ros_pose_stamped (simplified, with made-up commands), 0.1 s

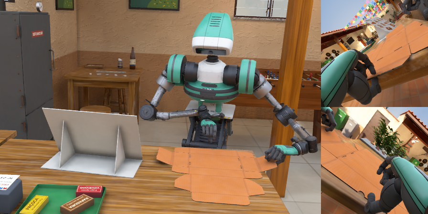R 325 71 826, 51 20 -83, 77 31 55, 31, tips 16 16 107, 16 79 107, 7 44 74, -10 40 66, -21 39 60. L 431 357 795, 27 -53 -81, -37 72 -59, 0, tips 18 -37 105, 19 -57 107, 6 -45 63, -10 -42 56, -22 -41 51. Base. Camera 2045 276 1461, -93 -27 -26, -29 96 4
right_pose: {position: {x: 0.3248, y: 0.0714, z: 0.8262}, orientation: {x: 0.537, y: 0.792, z: 0.239, w: 0.163}}
right_gripper: {position: 0.0306}
right_thumb: {thumb_x: 0.0161, thumb_y: 0.0156, thumb_z: 0.1070}
right_index: {index_x: 0.0159, index_y: 0.0789, index_z: 0.1075}
right_middle: {middle_x: 0.0065, middle_y: 0.0436, middle_z: 0.0742}
right_ring: {ring_x: -0.0097, ring_y: 0.0399, ring_z: 0.0663}
right_little: {little_x: -0.0209, little_y: 0.0390, little_z: 0.0598}
left_pose: {position: {x: 0.4308, y: 0.3567, z: 0.7953}, orientation: {x: -0.225, y: 0.923, z: -0.302, w: 0.073}}
left_gripper: {position: 0.0000}
left_thumb: {thumb_x: 0.0182, thumb_y: -0.0365, thumb_z: 0.1054}
left_index: {index_x: 0.0195, index_y: -0.0566, index_z: 0.1066}
left_middle: {middle_x: 0.0064, middle_y: -0.0451, middle_z: 0.0625}
left_ring: {ring_x: -0.0103, ring_y: -0.0422, ring_z: 0.0561}
left_little: {little_x: -0.0218, little_y: -0.0414, little_z: 0.0512}
base: {forward: 0.0000, left: 0.0000, turn_left: 0.000}

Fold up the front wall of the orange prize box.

right_pose: {position: {x: 0.3247, y: 0.0714, z: 0.8259}, orientation: {x: 0.537, y: 0.792, z: 0.238, w: 0.163}}
right_gripper: {position: 0.0305}
right_thumb: {thumb_x: 0.0166, thumb_y: 0.0155, thumb_z: 0.1071}
right_index: {index_x: 0.0159, index_y: 0.0789, index_z: 0.1079}
right_middle: {middle_x: 0.0065, middle_y: 0.0436, middle_z: 0.0741}
right_ring: {ring_x: -0.0106, ring_y: 0.0399, ring_z: 0.0664}
right_little: {little_x: -0.0214, little_y: 0.0391, little_z: 0.0598}
left_pose: {position: {x: 0.4289, y: 0.3653, z: 0.7954}, orientation: {x: -0.221, y: 0.925, z: -0.300, w: 0.070}}
left_thumb: {thumb_x: 0.0189, thumb_y: -0.0433, thumb_z: 0.1015}
left_index: {index_x: 0.0197, index_y: -0.0514, index_z: 0.1047}
left_middle: {middle_x: 0.0064, middle_y: -0.0452, middle_z: 0.0624}
left_ring: {ring_x: -0.0105, ring_y: -0.0423, ring_z: 0.0561}
left_little: {little_x: -0.0214, little_y: -0.0414, little_z: 0.0512}
base: {forward: 0.0002, left: 0.0001, turn_left: 0.000}
